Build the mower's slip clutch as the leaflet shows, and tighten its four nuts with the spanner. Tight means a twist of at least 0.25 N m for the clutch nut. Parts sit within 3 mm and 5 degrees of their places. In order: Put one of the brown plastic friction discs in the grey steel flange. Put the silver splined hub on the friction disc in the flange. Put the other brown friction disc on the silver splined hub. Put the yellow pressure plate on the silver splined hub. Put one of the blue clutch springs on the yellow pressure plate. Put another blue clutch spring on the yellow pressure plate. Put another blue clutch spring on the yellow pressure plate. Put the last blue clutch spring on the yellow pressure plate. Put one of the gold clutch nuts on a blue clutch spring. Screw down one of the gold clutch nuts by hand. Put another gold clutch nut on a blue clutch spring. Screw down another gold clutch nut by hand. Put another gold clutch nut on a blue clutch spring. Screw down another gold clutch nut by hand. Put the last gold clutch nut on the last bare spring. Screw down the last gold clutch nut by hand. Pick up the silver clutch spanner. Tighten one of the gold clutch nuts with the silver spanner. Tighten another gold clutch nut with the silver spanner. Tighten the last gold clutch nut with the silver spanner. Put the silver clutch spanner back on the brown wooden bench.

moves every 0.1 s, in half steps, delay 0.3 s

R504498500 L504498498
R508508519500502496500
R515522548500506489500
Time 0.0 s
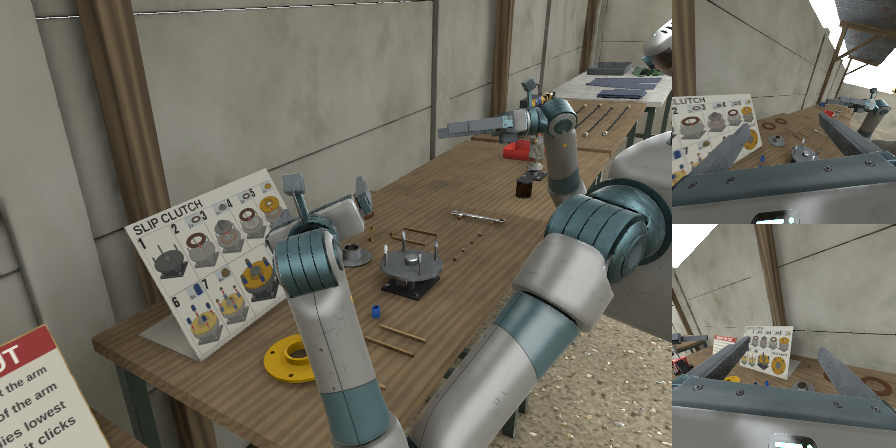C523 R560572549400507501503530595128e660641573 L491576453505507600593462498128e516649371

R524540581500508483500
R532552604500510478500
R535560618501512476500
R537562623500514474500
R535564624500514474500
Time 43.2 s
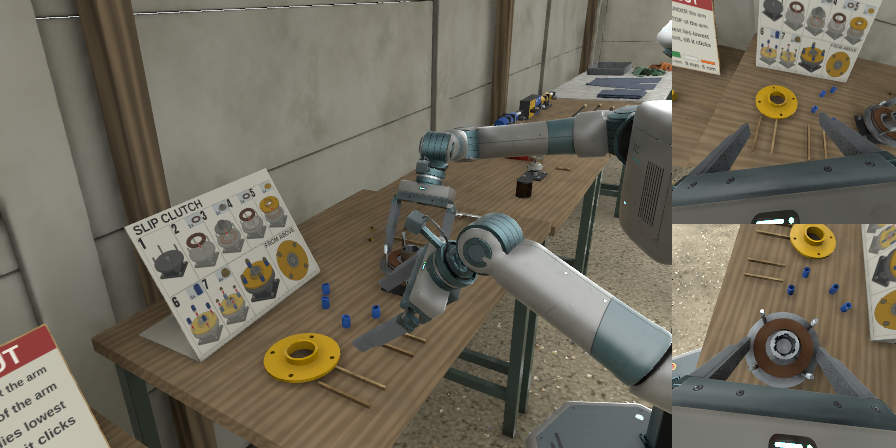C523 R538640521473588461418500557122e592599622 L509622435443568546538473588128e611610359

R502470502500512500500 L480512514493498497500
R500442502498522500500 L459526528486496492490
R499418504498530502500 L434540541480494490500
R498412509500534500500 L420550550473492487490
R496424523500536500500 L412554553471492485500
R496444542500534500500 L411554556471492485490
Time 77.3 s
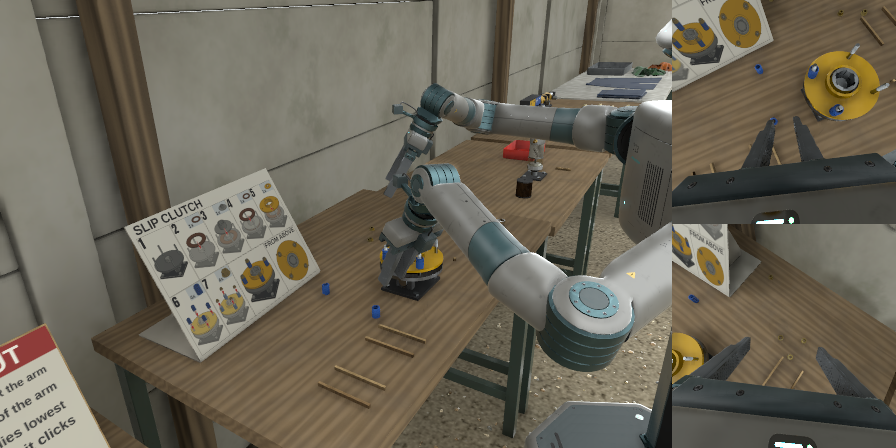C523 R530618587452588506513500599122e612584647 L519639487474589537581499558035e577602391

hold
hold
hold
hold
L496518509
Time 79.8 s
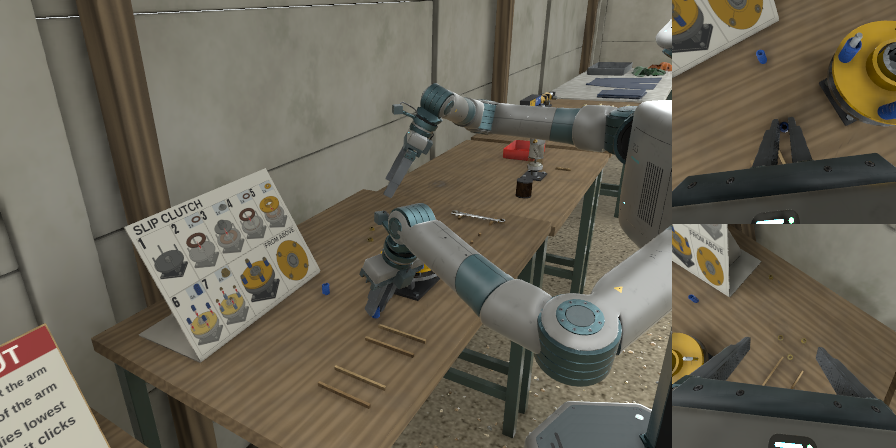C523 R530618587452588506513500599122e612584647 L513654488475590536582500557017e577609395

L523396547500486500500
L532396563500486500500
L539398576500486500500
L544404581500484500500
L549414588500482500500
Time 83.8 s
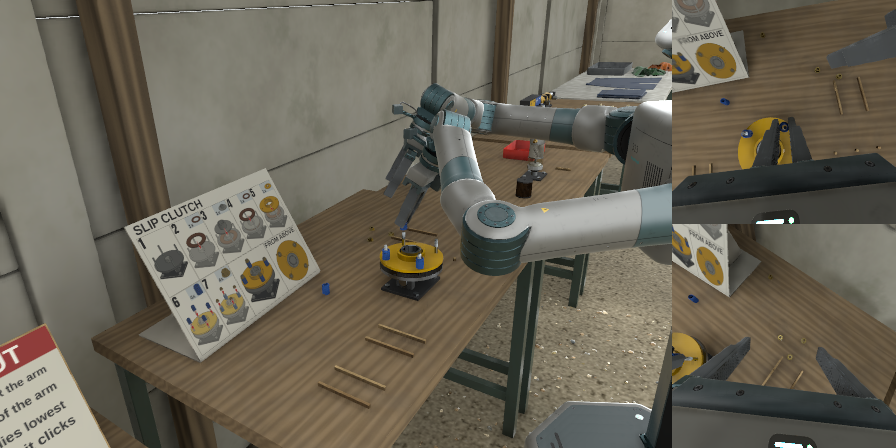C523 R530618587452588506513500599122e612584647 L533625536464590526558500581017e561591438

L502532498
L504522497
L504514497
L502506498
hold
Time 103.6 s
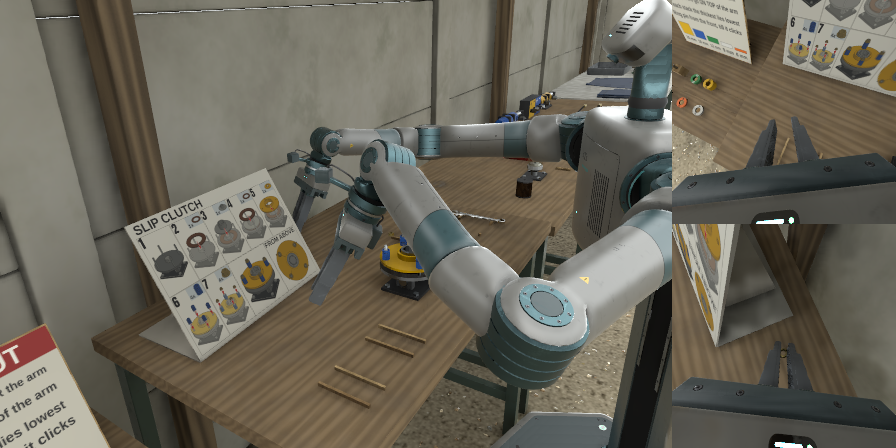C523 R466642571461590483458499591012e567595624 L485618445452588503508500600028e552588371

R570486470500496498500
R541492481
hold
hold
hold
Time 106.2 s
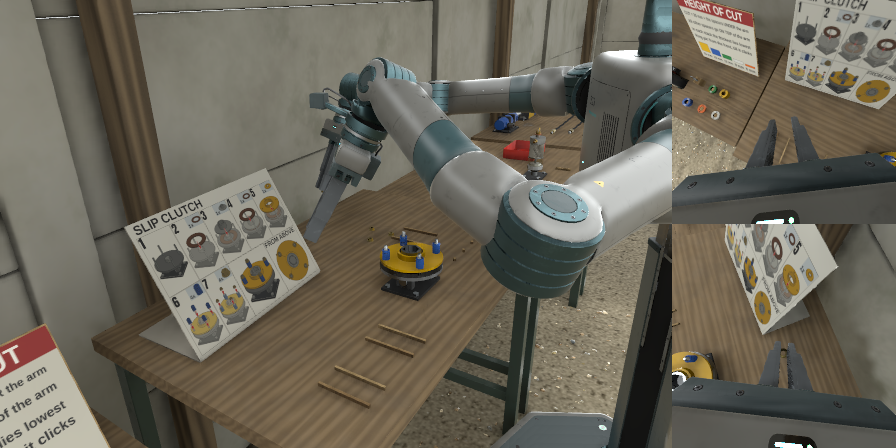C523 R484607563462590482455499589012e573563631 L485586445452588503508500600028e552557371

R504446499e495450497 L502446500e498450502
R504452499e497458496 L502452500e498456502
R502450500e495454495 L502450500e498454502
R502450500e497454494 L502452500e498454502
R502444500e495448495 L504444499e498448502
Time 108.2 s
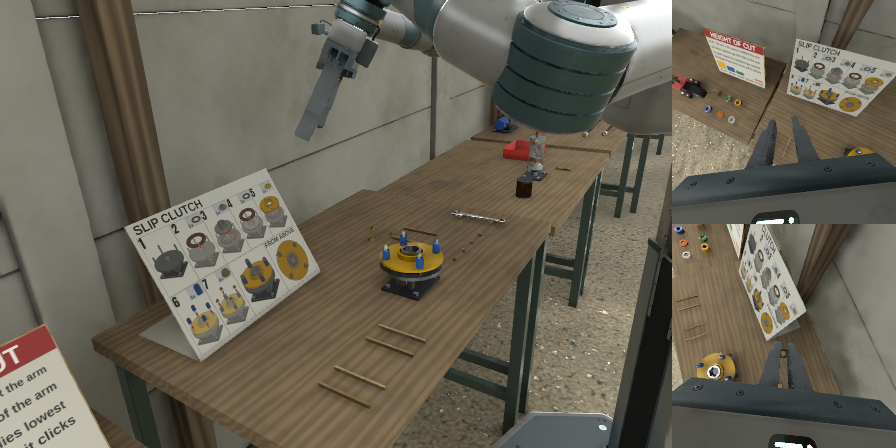C523 R484566563462590481455499589012e573521631 L485545445452588503508500600028e552515371

hold
hold
hold
R525520492
R547544480500498500500
R574570469
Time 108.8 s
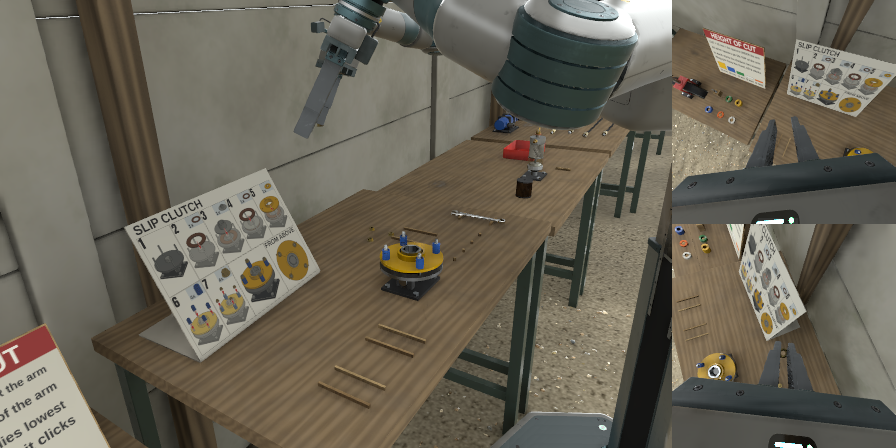C523 R484565563462590482455499589012e573521631 L484544445452588503508500600028e552515371

R585580463498496500500
R591588460
R592590458498496498500
R592592458500496498500
R594592458
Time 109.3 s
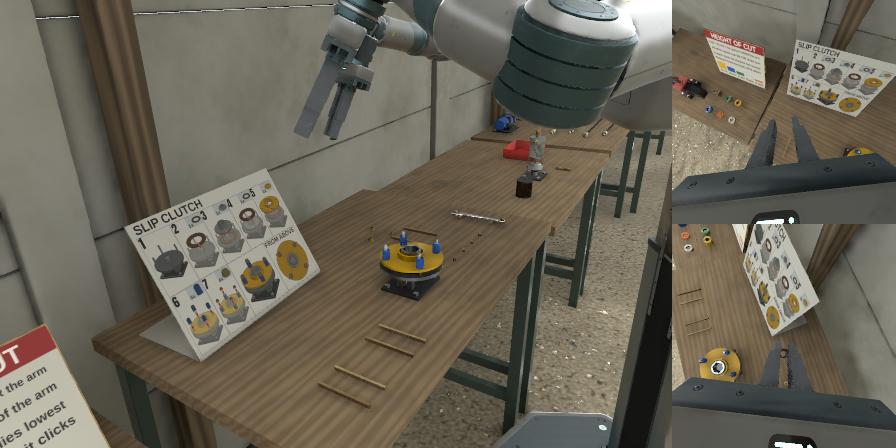C523 R496577558462590481454499589012e579529634 L485544445452588503508500600028e552515371

R594592458500496500500
R594590458500496500500e526554498
R592590458500494500500e526554496
R590588458e523556492
R581580464500496500500
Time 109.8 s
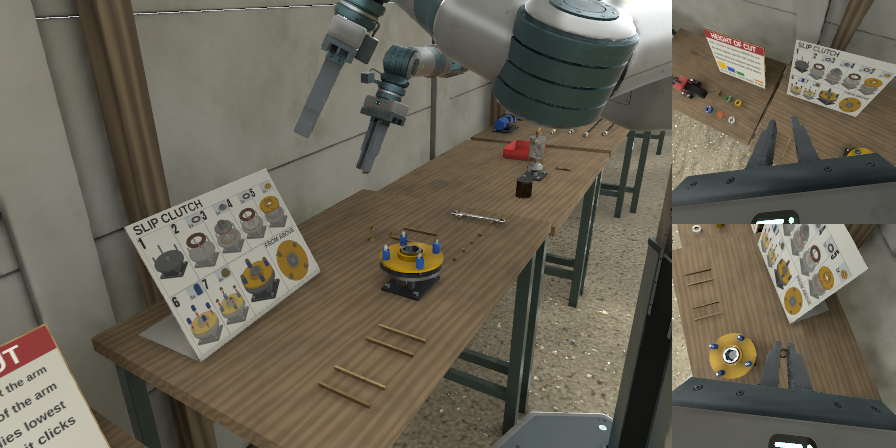C523 R515597548462590480452500588012e585541635 L484544445452588503508500600028e552515371

R568566470498496500500
R549548477
R534536484
R523526490
R519526493
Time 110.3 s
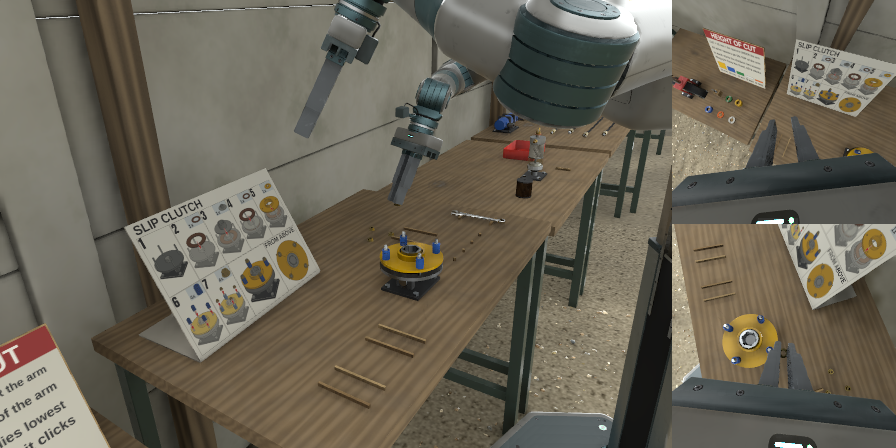C523 R532615541463590478449500586012e590552634 L485544445452588503508500600028e552515371

R513526496
R508526499
R504520499
R502512502
R502508500
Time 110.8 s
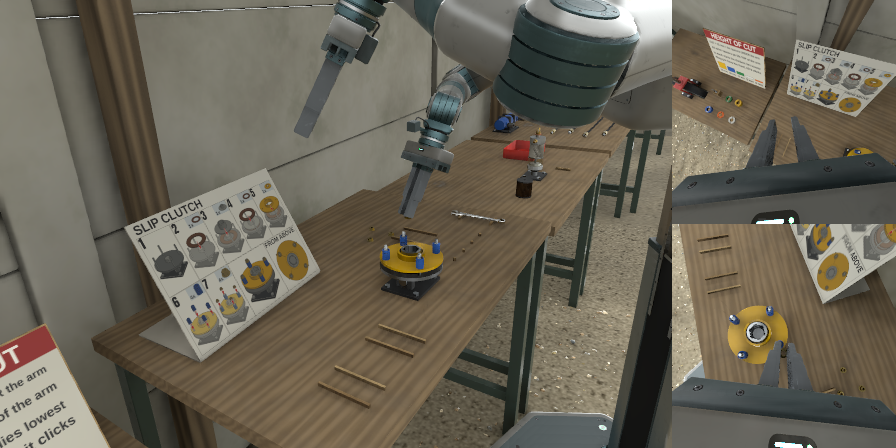C523 R537622538463590478449500586012e592557632 L484544445452588503508500600028e552515371

R502506500
R502504500
hold
hold
hold
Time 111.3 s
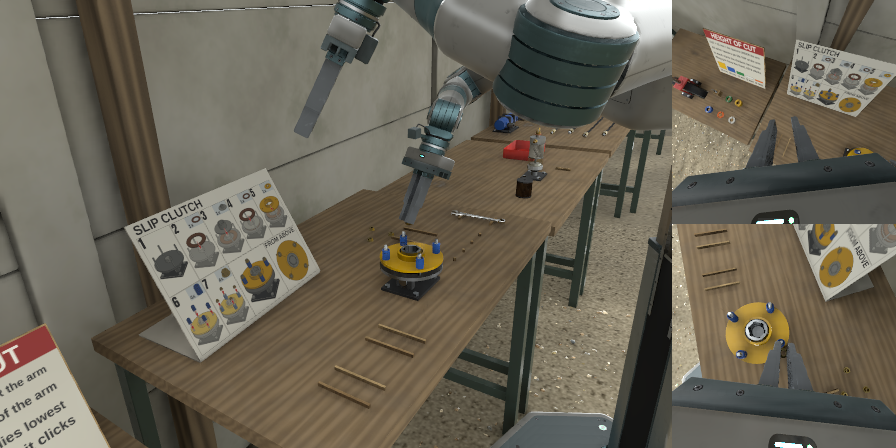C523 R537625538463590478449500586012e593558632 L484544445452588503508500600028e552515371

R492498491
R484498480
R480500475502500500500
R484502476e472502476
R492510487
R497516494
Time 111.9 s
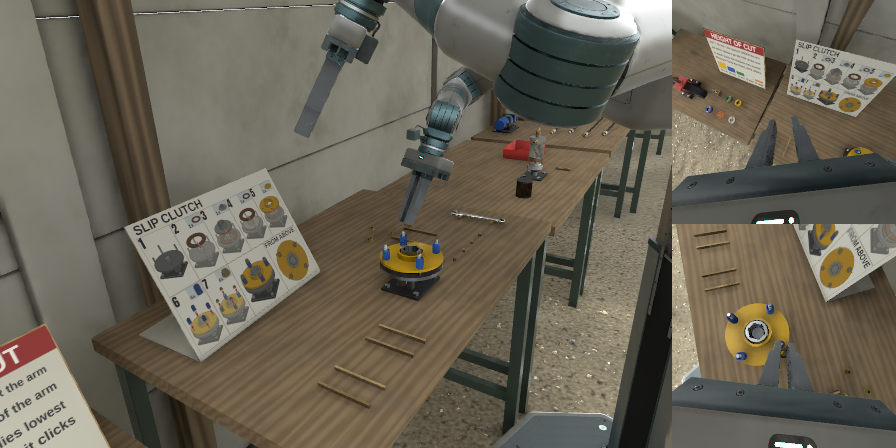C523 R535625537463590478449500586012e590559630 L485544445452588503508500600028e552515371

R502518500
R502518502
hold
R502506500
hold
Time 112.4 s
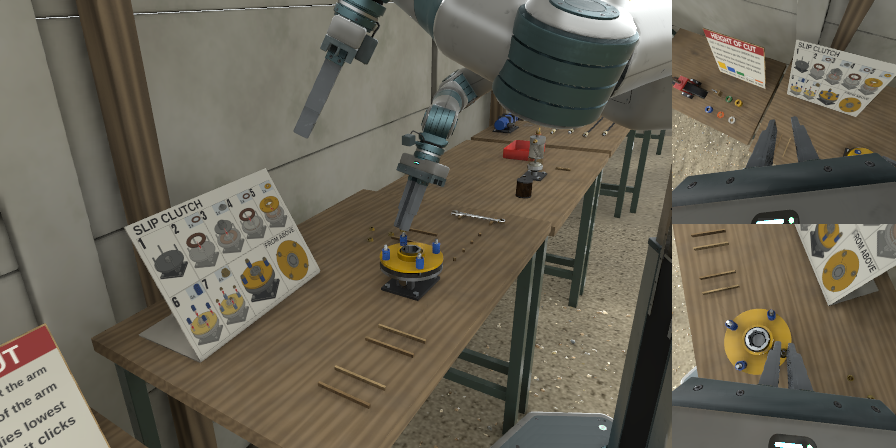C523 R533628534463591479449500586012e589560627 L485544445452588503508500600028e552514371

hold
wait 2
R502498502500516500500
R502498502500532500500
R503498504500544500500
R503498504498546500500
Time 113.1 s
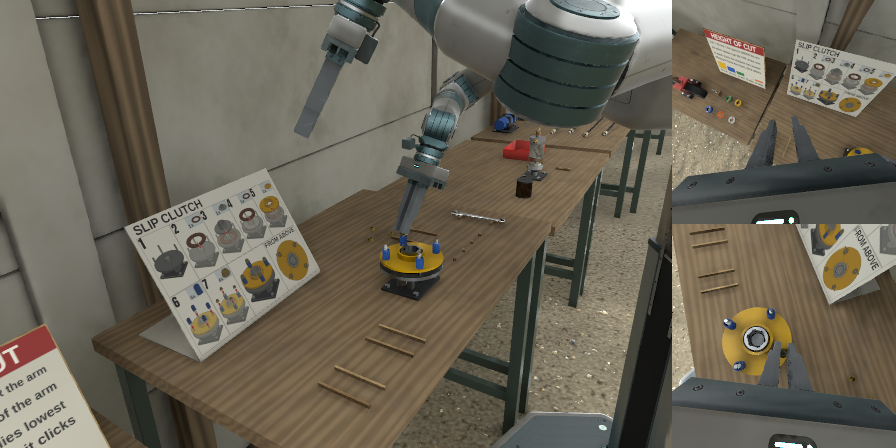C523 R533629534463591479450500587012e589561627 L484544445452588503508500600028e552514371

R503498504498546500500
R503498504498546500500e490528463
R503500504500548500500
R503500504500548500500
R503498504498548500500
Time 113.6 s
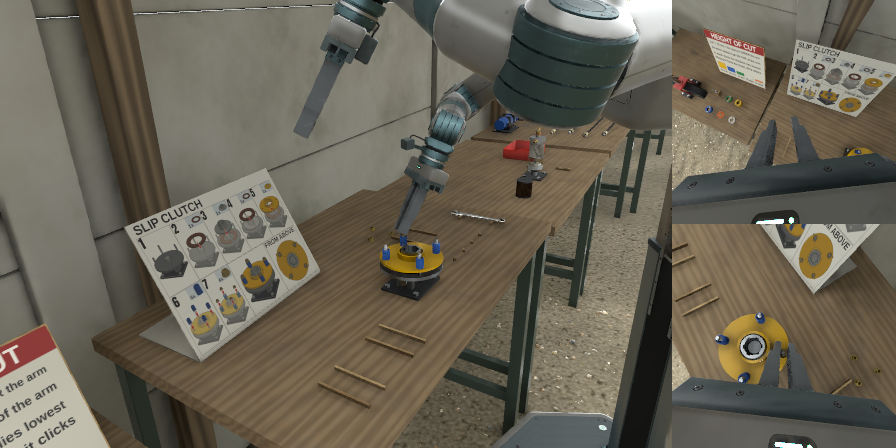C523 R532629535458590493481499598012e589568620 L484544445452588503508500600028e552514371

R505498503498546500500
R505500503498546500500e481516461
R505498503500544500500e472502464
R505498503500532498500
hold
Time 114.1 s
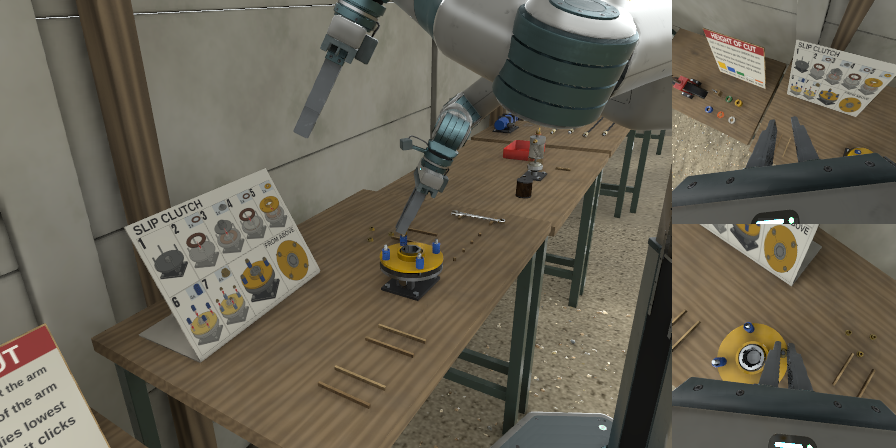C523 R532629536458590507516500599012e587575612 L484544445452588503508500600028e552514371

hold
hold
R504498499500500500512
Re490490502
hold
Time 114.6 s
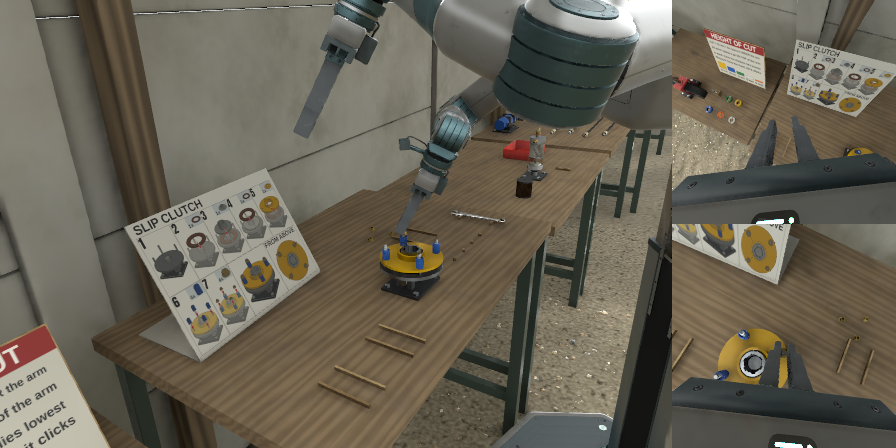C523 R533629536459590513530500595012e584574609 L484544445452588503508500600028e552514371

L502498502
R500498502500500498500e490488504
R502498502496500490500e481476507
R504496501493500481500
R508498501491500469500
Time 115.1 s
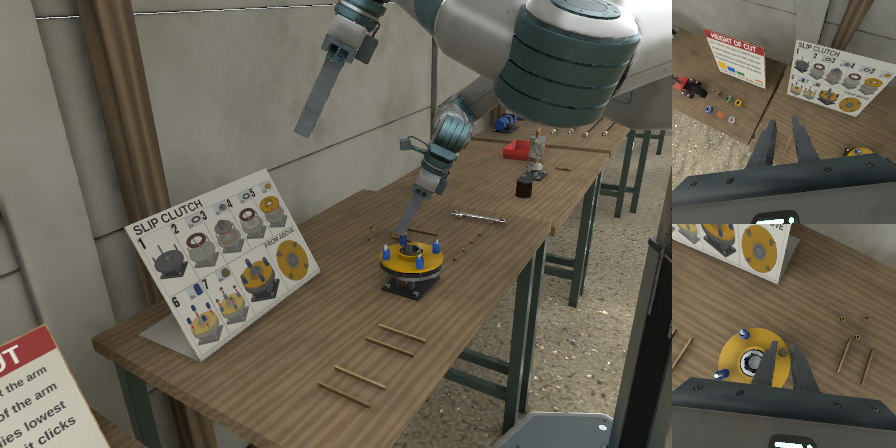C523 R533629536460591513530499595024e582573609 L484544445452588503508500600028e552514371

R508498499488500464500
R510502498487500460500
R510502496487500460500
R510502498487500462500
R508502499488500467500
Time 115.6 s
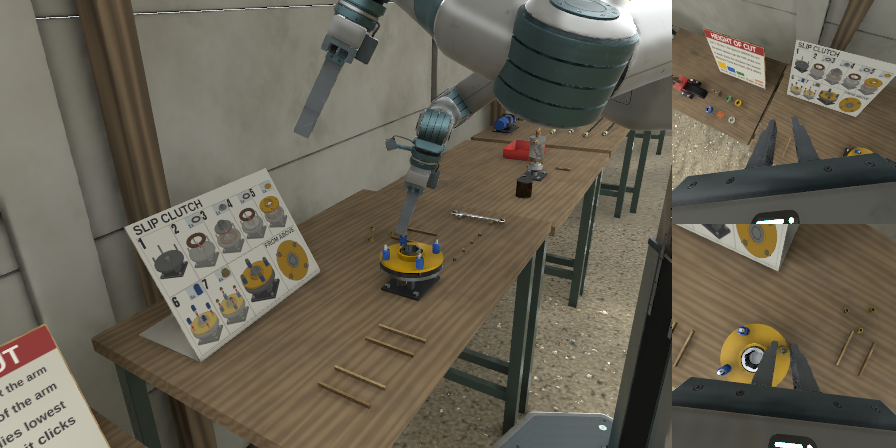C523 R534629536479598507530500595024e579568610 L484544445452588503508500600028e552515371

R506500499492500479500
R504500499
hold
hold
hold
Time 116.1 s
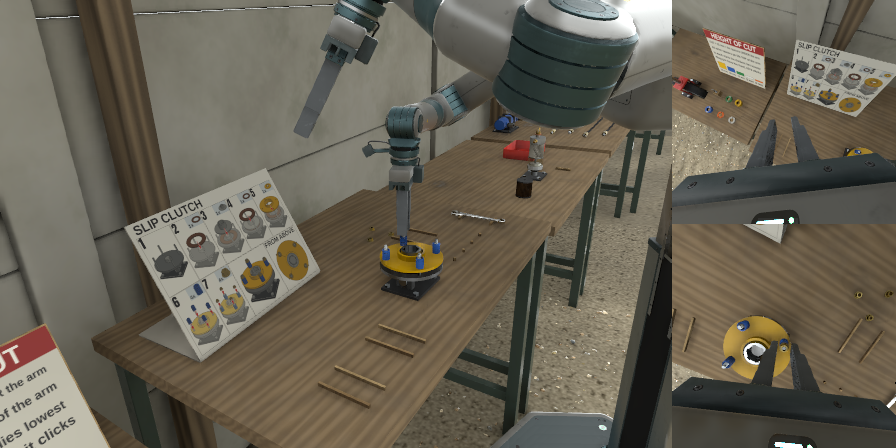C523 R535630535500600500530500595024e577567609 L484544445452588503508500600028e552515371

hold
hold
R503500504
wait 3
R502498500500500500497
R502500500500500500497
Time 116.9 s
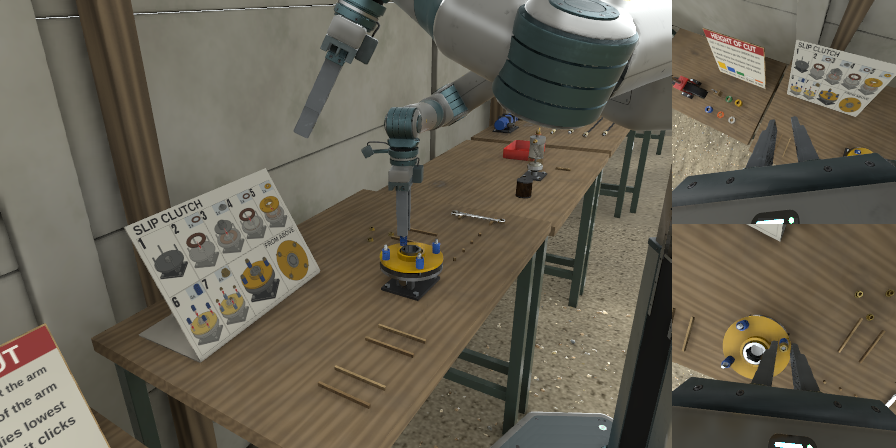C523 R535630536500600500530500595024e577567610 L484544445452588503508500600028e552515371

R502500500500494500500
R502500502500458500500
R500498502500418500500
R500498502500386500500
R502498502500376500500
R502498502500372500500e475452510
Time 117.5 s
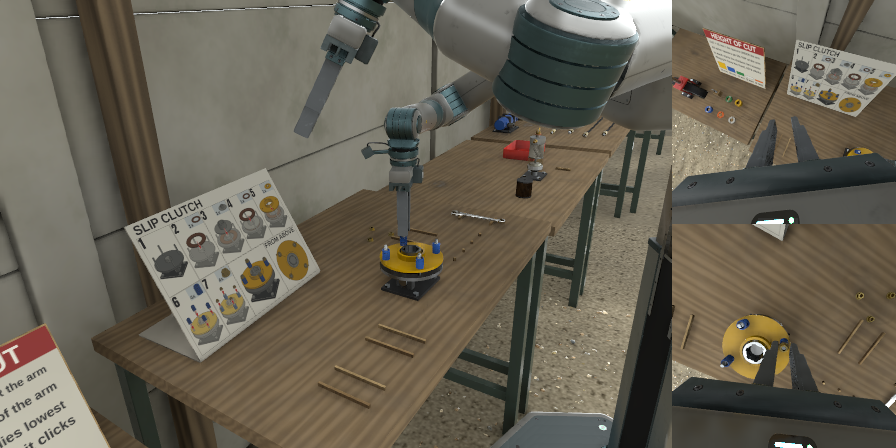C523 R535630536500600500517500598021e576565610 L484544445452588503508500600028e552515371

R502498502498372500500
R502496502498372500500
R502498502500372500500
R502498500500372500500
R502498500500372500500
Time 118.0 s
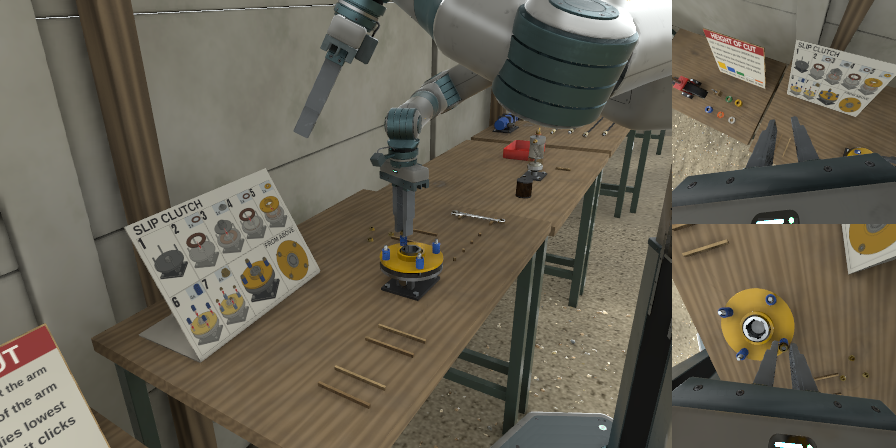C523 R535630536500600500432500573021e571555612 L484544445452588503508500600028e552514371

R502498500500372500500
R502498502500372500500
R502498502500372500500
R504498501500372500500
R502498500500372498500
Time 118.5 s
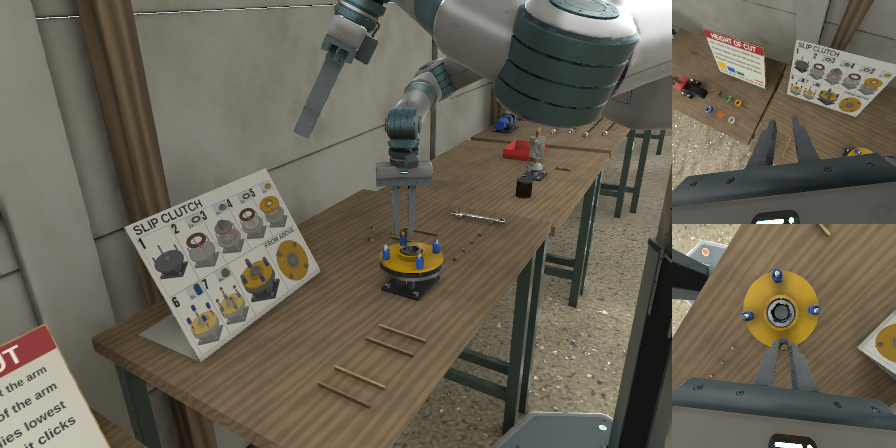C523 R535630536500600500401500487021e567548613 L484544445452588503508500600028e552514371

R502498502500372498500
R500498500500372500500
R504498501500372500500
R504498501500372500500e483464493
R502498502500372500500
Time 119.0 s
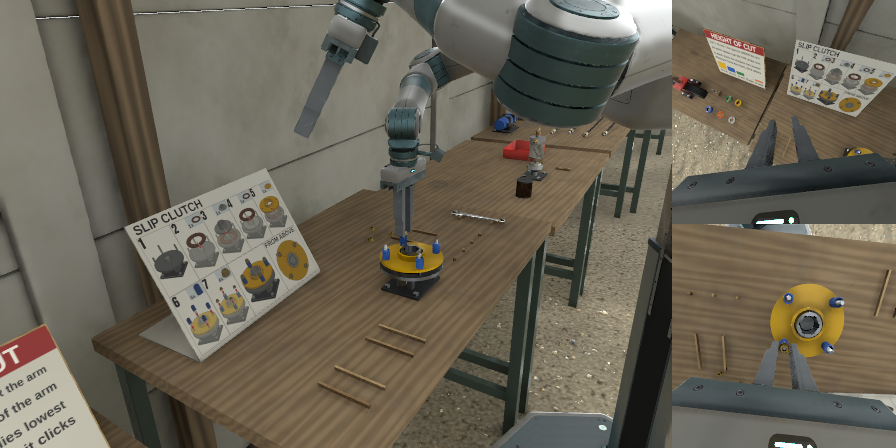C523 R535630536500600500453500412021e564541612 L484544445452588503508500600028e552514371

R502498500500372500500
R502498500500380500500
R502498500500414500500
hold
hold
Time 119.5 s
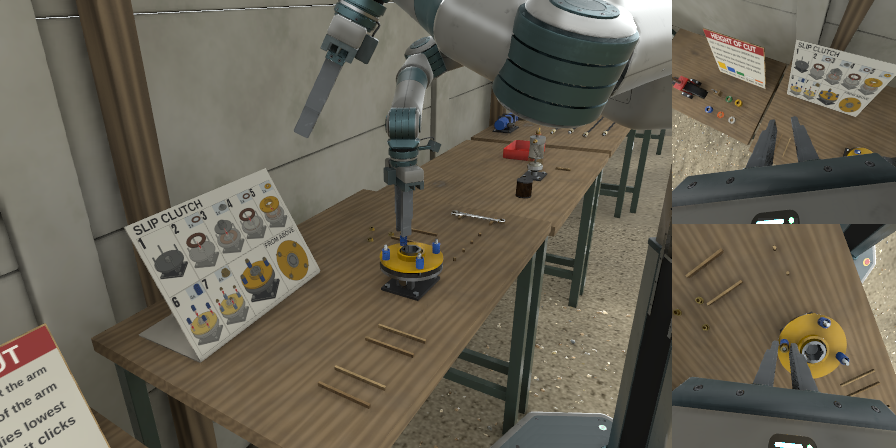C523 R535630536500600500536500407021e561535612 L484544445452588503508500600028e552514371

hold
hold
R502498502500500500488
hold
hold
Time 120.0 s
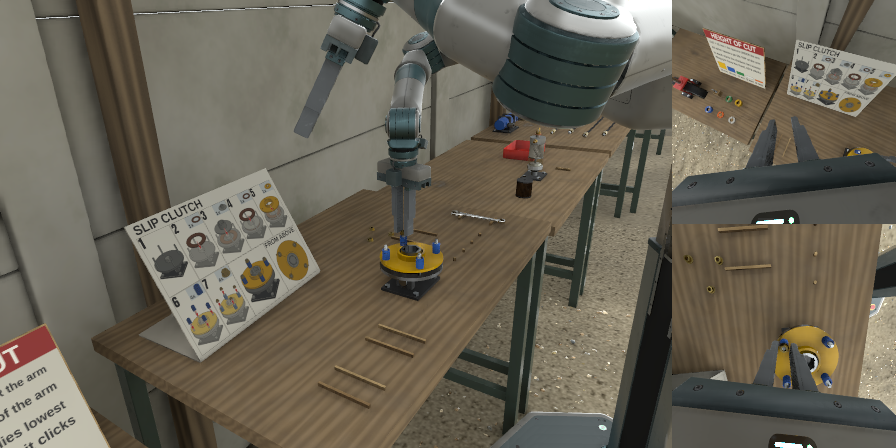C523 R535630536500600500568500426021e560532611 L484544445452588503508500600028e552514371

hold
R502500502500508500496
R502500502500544500500
R502500502500586500500
R502500502500616500500
R502500502500628500500
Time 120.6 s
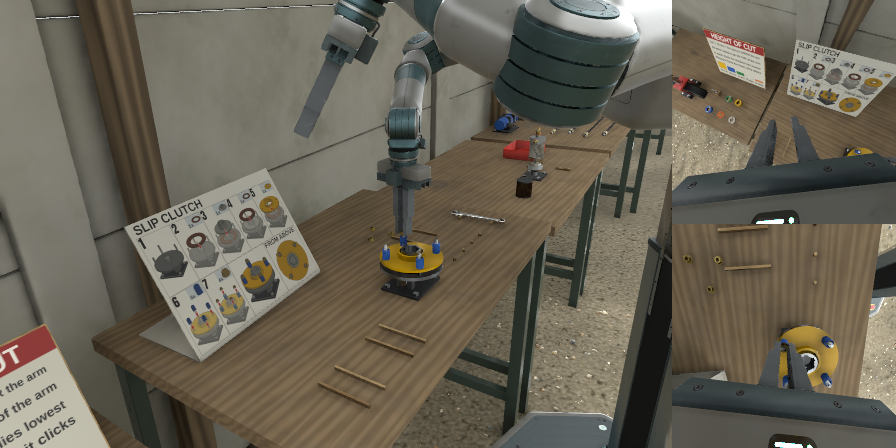C523 R535630536500600500566500425012e560533611 L484544445452588503508500600028e552514371

R502500502500630500500e513532504
R502498502500632500500
R502498502500632500500
R502498502500632500500
R502498502500630500500
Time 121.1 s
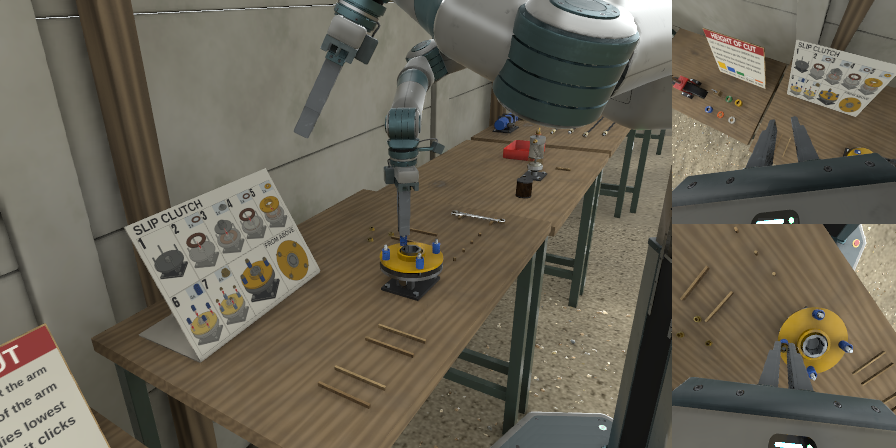C523 R535630536500600500486500401012e563539612 L485544445452588503508500600028e552514371

R502498502500630500500
R502498502500632500500
R502498502500632500500
R503498504500632500500e514530498
R503498504500632500500
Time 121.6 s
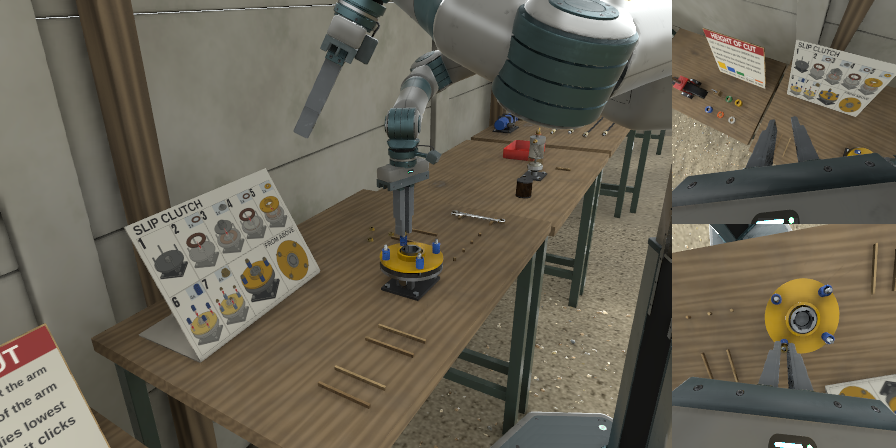C523 R535630535501600500410500456012e567547613 L484544445452588503508500600028e552514371

R503498504500632500500
R503498504502632500500
R503498504502632500500
R503498504502630500500
R502498502500630500500
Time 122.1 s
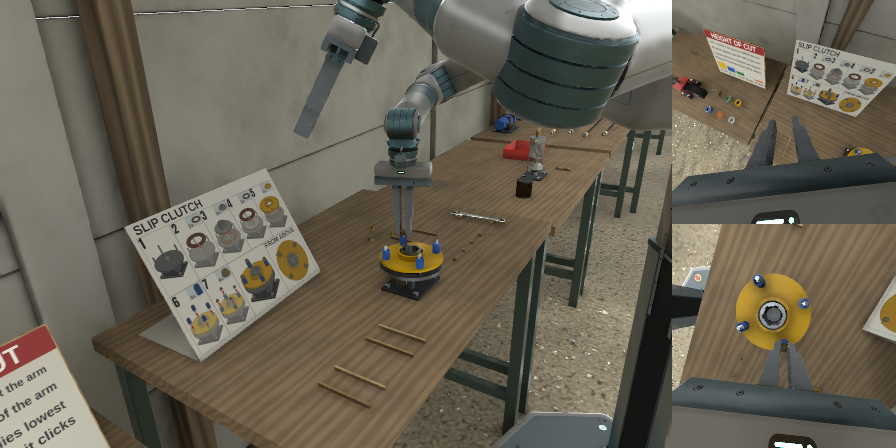C523 R535630535500600499409501541012e570553613 L484544445452588503508500600028e552514371

R502498502500632500500
R502498502500632500500
R502498502502632500500
R502498502502632500500
R502498502500632500500
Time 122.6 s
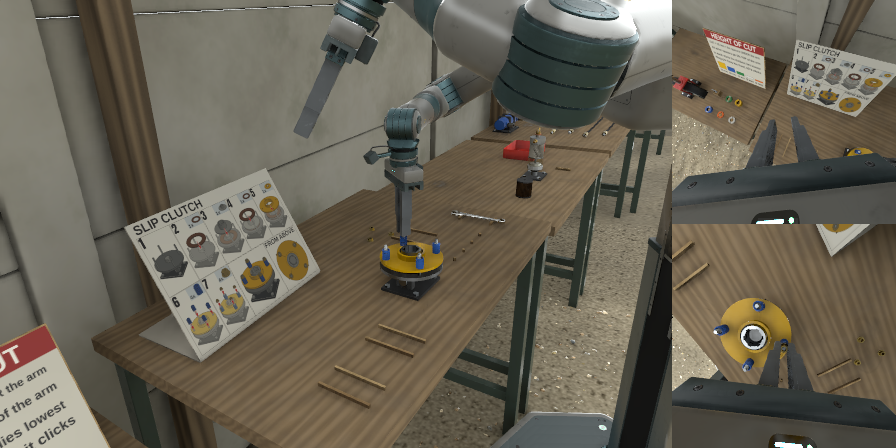C523 R535630536500600500493500600012e575564611 L484544445452588503508500600028e552514371

R502498502500632500500
R502498502500630500500
R502498502500630500500
R502498502500624500500
R502498502500588500500
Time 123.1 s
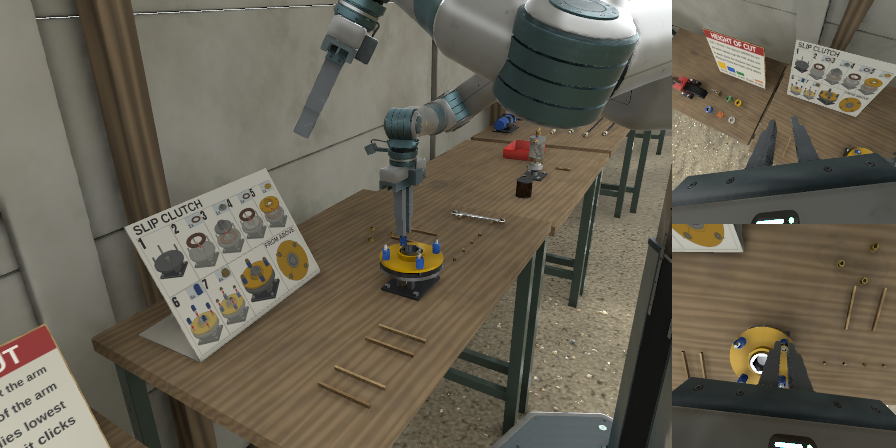C523 R535630536500600500579500562012e581573606 L484544445452588503508500600028e552514371

R502498502502546500500
hold
R502498502500504500500
hold
hold
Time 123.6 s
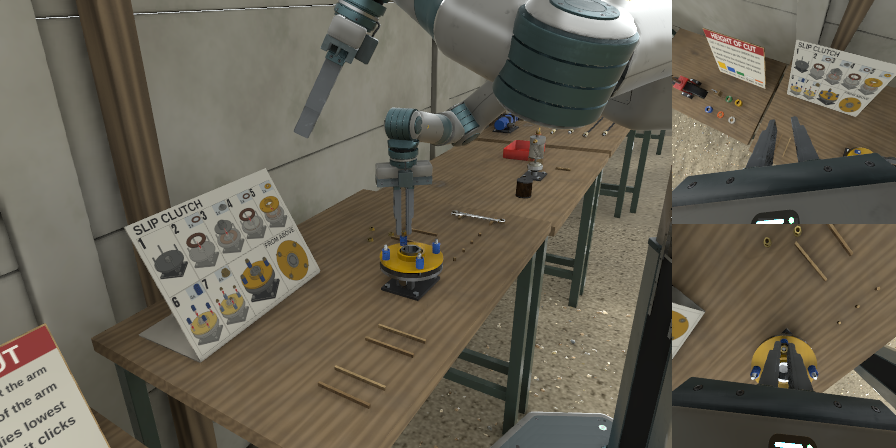C523 R535631536500600500600500499012e585580602 L484544445452588503508500600028e552514371

R502498502500500500510
hold
hold
hold
R502498502500492500500
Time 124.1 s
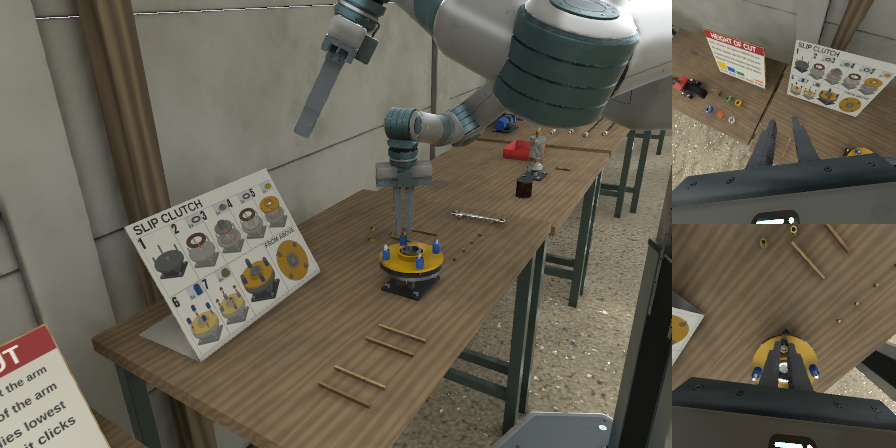C523 R535630536500600500600500498023e585580602 L484544445452588503508500600028e552515371

R502498502500454500500
R502498502500412500500
R502498502500380500500
R502498500500368500500
R502498500498366500500
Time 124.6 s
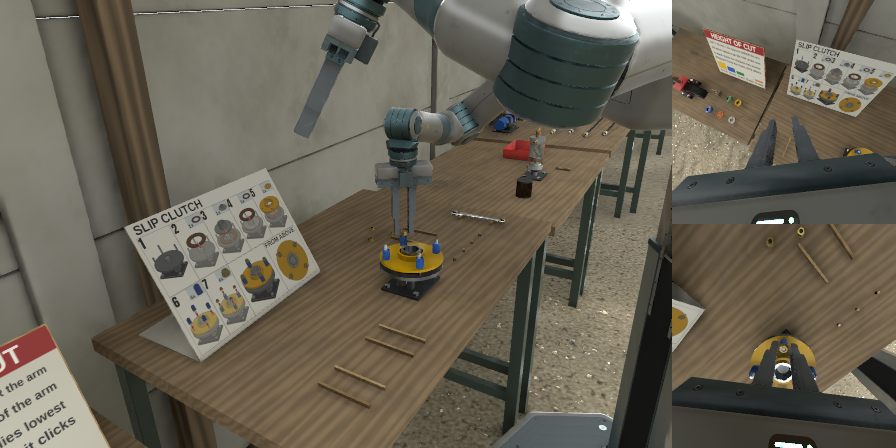C523 R535630536501600500598499520022e583577604 L485544445452588503508500600028e552515371

R502498502498366500500
R504498501498364500500
R504498501498364500500
R502498502500364500500
R502498500500366500500e471450511
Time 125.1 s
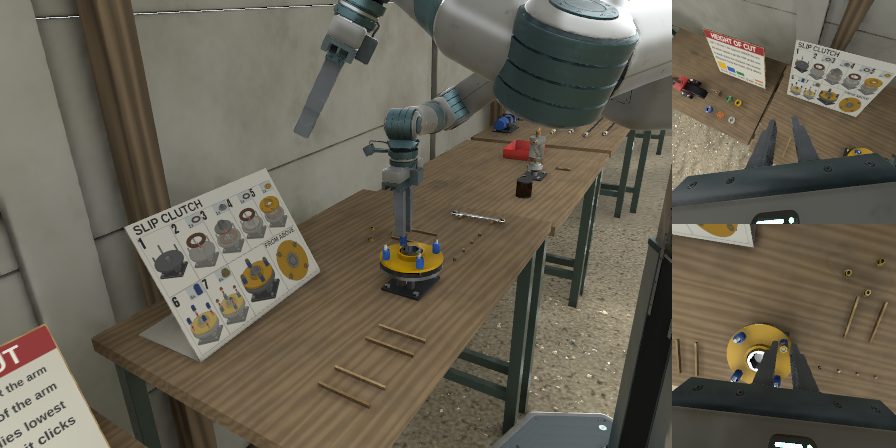C523 R535631536500600500537500593022e577567609 L484544445452588503508500600028e552515371

R502498500500366500500
R502498500500364500500
R502498502500364500500
R502498502500364500500
R502498502500366498500
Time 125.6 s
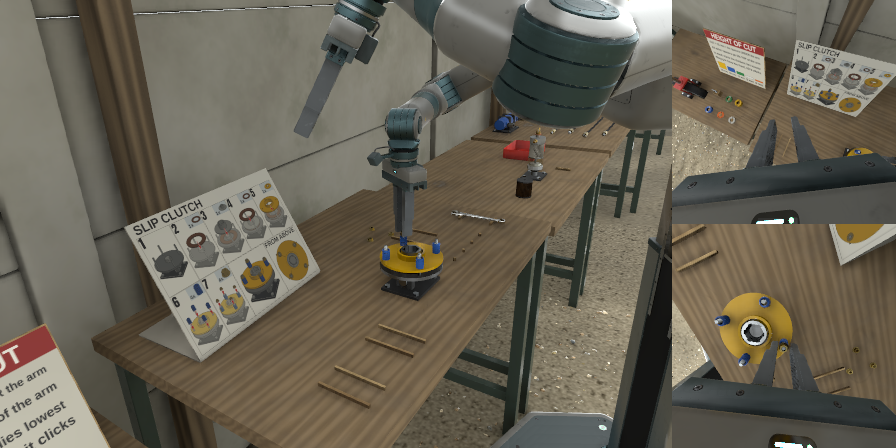C523 R535631536500600500441500581022e572557612 L484544445452588503508500600028e552514371

R502498500500364498500
R502498500500364498500
R502498500498364500500
R502498502498366500500
R504498501500366500500
